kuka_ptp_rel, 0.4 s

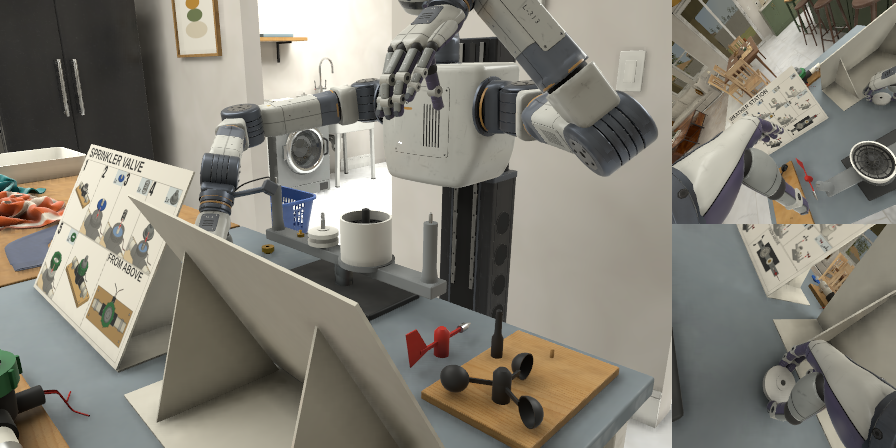R joints 82 25 -94 76 -105 45 -163, 663 -31 15, 0 0 -100, 77 64 0, 53, tips 15 14 125, 23 82 126, 6 82 125, -10 40 63, -21 39 57. L joints 84 52 -34 110 71 -115 41, 502 291 347, 0 0 -100, -100 0 0, 96, tips 15 12 123, 21 -106 124, 4 -106 125, -13 -107 122, -28 -104 102. Torso joints 605. Camera 1124 820 417, -63 -72 -29, -74 67 -3

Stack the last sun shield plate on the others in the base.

R: PTP_REL {A1 0.35, A2 0.11, A3 0.14, A4 0.26, A5 0.19, A6 0.37, A7 0.05}
R: GRIP(37.4)
R: SET_thumb({thumb_x -0.1, thumb_y 1.7, thumb_z -0.9})
R: SET_index({index_x 0.3, index_y -2.6, index_z -1.0})
R: SET_middle({middle_x 0.0, middle_y -2.1, middle_z -0.3})
R: SET_ring({ring_x 0.1, ring_y 0.1, ring_z -3.9})
R: SET_little({little_x -0.5, little_y -0.2, little_z -1.8})
